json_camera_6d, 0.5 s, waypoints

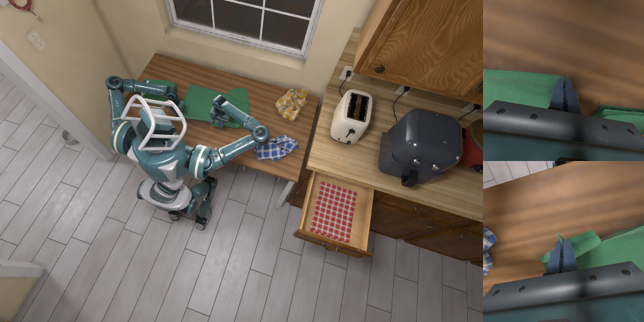R -123 -223 1575, -3 44 90, -95 -30 12, 3. L -412 -306 1696, -3 45 90, -95 -29 11, 4. Base. Camera 2278, 2 -42 -91
{"right": {"position": [-0.123, -0.223, 1.575], "rotation": [-0.321, 0.847, -0.423, -0.947, -0.300, 0.118], "gripper": 0.003}, "left": {"position": [-0.412, -0.306, 1.696], "rotation": [-0.308, 0.848, -0.431, -0.951, -0.287, 0.113], "gripper": 0.004}, "base": [0.000, 0.000, 0.000]}

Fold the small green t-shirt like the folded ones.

{"right": {"position": [-0.128, -0.210, 1.572], "rotation": [-0.322, 0.857, -0.402, -0.946, -0.301, 0.116], "gripper": 0.001}, "left": {"position": [-0.415, -0.300, 1.696], "rotation": [-0.309, 0.859, -0.409, -0.951, -0.288, 0.113], "gripper": 0.001}, "base": [0.000, 0.000, 0.000]}
